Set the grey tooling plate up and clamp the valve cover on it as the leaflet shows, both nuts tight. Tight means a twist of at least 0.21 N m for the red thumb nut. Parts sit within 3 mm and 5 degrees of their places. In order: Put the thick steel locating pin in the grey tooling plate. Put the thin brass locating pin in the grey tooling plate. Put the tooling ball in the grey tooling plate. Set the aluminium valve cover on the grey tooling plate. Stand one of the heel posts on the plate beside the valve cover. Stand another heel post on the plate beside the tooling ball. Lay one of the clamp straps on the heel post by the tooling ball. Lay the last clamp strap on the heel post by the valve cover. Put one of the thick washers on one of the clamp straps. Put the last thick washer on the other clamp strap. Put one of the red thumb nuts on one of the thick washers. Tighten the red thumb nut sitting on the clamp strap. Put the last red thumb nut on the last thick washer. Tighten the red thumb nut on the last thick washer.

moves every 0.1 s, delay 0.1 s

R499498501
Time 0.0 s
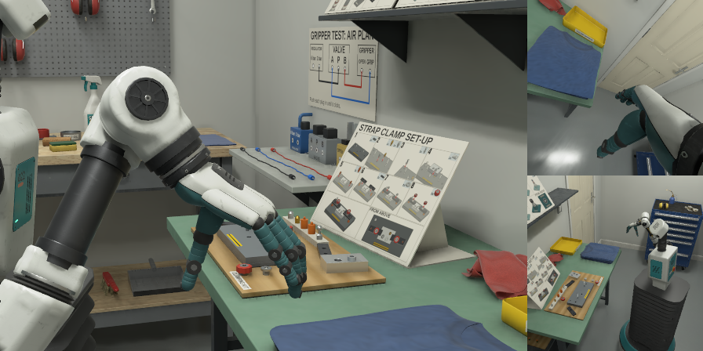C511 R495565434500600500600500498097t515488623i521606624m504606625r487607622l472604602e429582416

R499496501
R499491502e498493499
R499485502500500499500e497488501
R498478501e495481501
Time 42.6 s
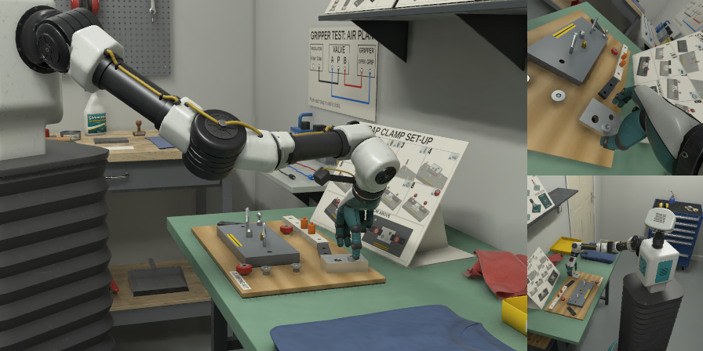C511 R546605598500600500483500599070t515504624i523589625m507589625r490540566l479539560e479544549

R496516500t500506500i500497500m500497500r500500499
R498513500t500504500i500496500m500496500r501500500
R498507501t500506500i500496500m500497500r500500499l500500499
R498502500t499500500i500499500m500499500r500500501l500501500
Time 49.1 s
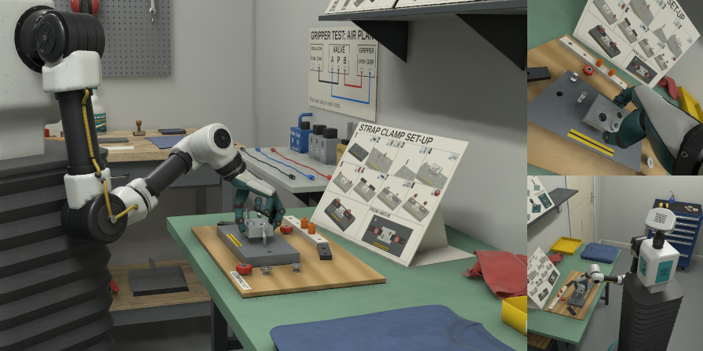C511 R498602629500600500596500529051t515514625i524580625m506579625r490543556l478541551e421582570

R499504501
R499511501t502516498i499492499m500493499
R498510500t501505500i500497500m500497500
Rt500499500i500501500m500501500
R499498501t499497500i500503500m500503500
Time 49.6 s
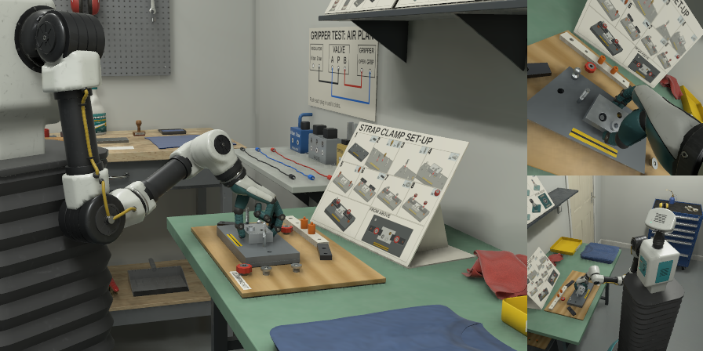C511 R498606629500600499596500529053t515513625i523580626m506580626r490543556l478541551e420582569

Rt499495500i500505500m500505500
Rt500493500i500507500m500507500r500498504l500500503
Rt500495500i500505500m500505500r500499504l500499503
Rt500498500i500502500r500498507l501498506
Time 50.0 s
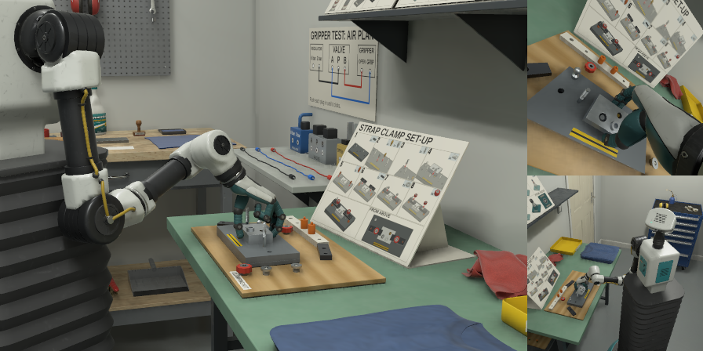C511 R498606629500600500596500529065t515507625i524586626m506586626r490542558l478541552e420582569

Rl500499503
Rr500500504
Rr500500502l500500502
Rr500500502
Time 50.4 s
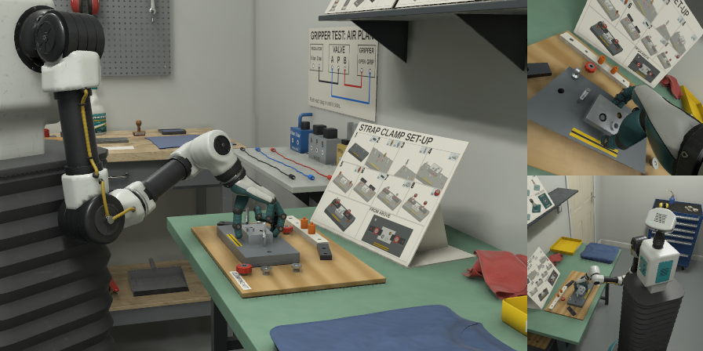C511 R498606629500600500596500529067t515506625i524587626m506587625r490541564l478540556e420582569

hold
Rr500500502l501500501
R499492501r500500501l501500501
R499480501
R504470504t500510500i500489500m500488500l500500501
R512468509
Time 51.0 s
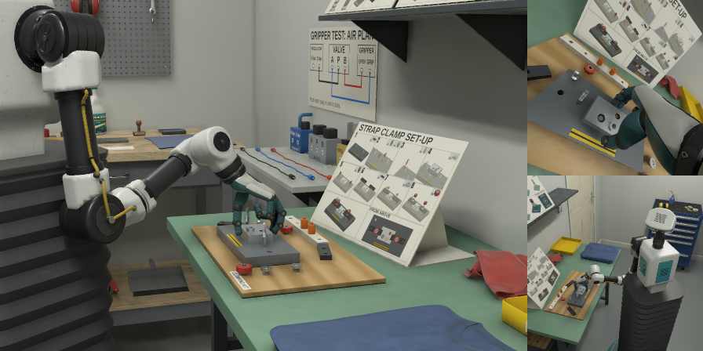C511 R498602629500600500596500529067t515506625i524587626m506588625r490540566l479540559e421582570

R523474516t500510500i500489500m500488500
R534487524t500509500
R541498528500499500500t500509500i500494500m500494500
R543501530t500503500i500494500m500495500
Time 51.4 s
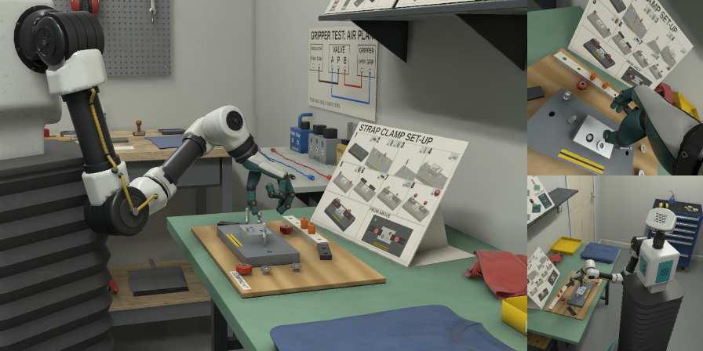C511 R509593637500600500596500529041t515519625i524574626m506574626r490540566l479540559e436579581

R542501529t500504500
R541502528t500506499i500497499m500497499
R532506523t500502500i500499500m500500499
R519512514
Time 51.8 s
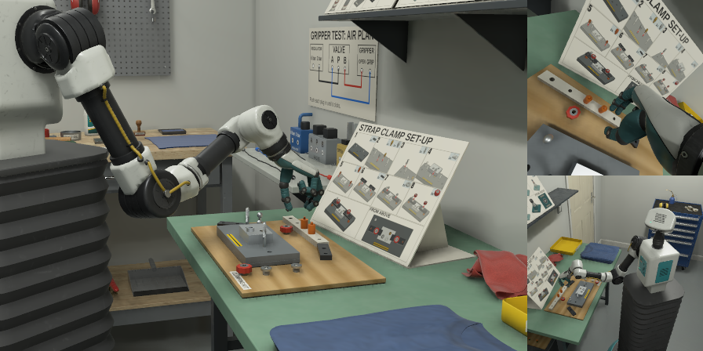C511 R526595648499600499595501530029t515525624i523568625m506569625r490540566l479540559e447572592

R508513507i500501500m500501500
R501509502
R499503500
hold
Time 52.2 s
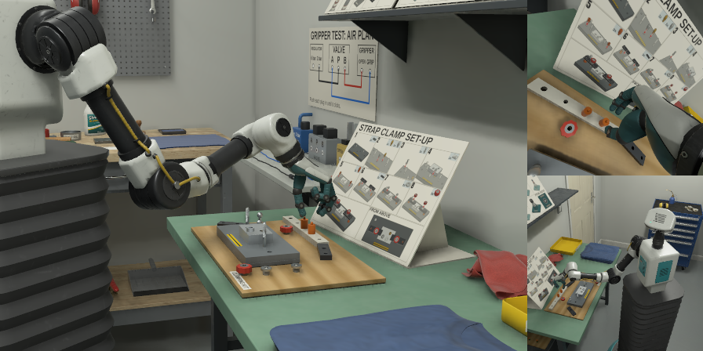C511 R530599651500600500595500530031t515524625i524569625m506569625r490540566l479540559e448572593

hold
hold
R498499500500499500500
hold
hold
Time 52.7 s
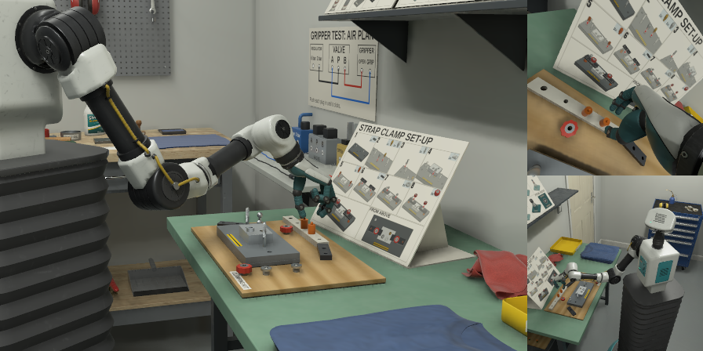C511 R530600651500600500595500530031t515524625i524569625m506570625r490540566l479540559e448572593

hold
hold
hold
R499498499
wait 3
R498506499
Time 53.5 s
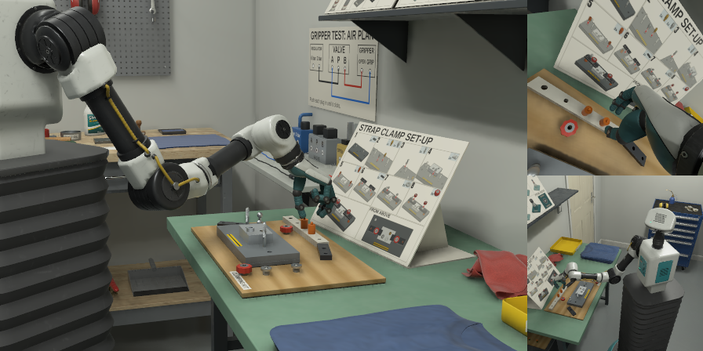C511 R530600651500600500595500531031t515524625i524569625m506570625r490540566l479540559e448572593

R498513498t500505499i500496500m500496500
R498517499
R499514500i500496500m500496500
R499508500t500503500i500499500m499500500
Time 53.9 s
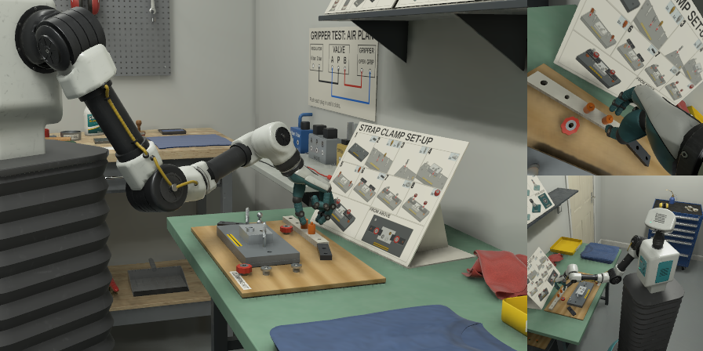C511 R530605650500600500595500531025t515527624i524567625m506567625r490540566l479540559e447573592

R499502500t501507498i500498499m500498499r500500498l500500498
Rt501500500i500499500m500499500r500499500l500499500
Rt500503500i500498500m500497500r500500499l500500499
Rt499500501i500497501m500497501r500500501l501500501
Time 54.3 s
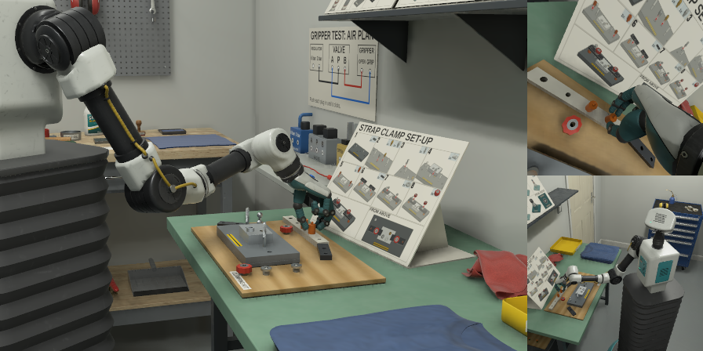C511 R530607650500600500595500531018t516532623i524564625m506564625r490540565l478539559e446573592

Rt499502501m500496501
Rt500503500i500496500m500496500
Rt500504500i500494500m500495500
Rt501500500i500499500m500495500
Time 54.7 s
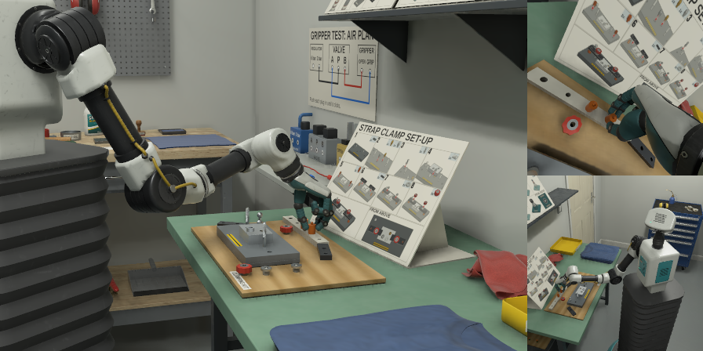C511 R530607650500600500595500531014t515533624i524562626m506561625r490540566l479539559e446573592

Rt500502499i500498499m500499499
Rt501507497i499497498m500499498r500500499l500500499
Rt501512496i499495498m500498498r500500497l500500497
Rt501509498i499496499
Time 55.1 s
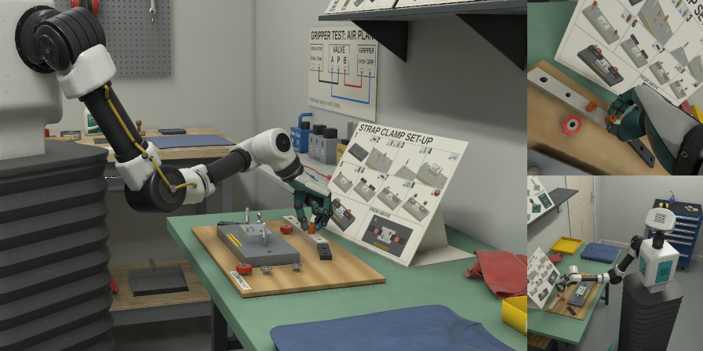C511 R530607650500600500595500531012t515533624i524560625m506559625r490540566l479539559e446573592

Rr500500497
Rr500500497l501501498
Rt500507498i499495498l501501498
Rr500500497l500501498
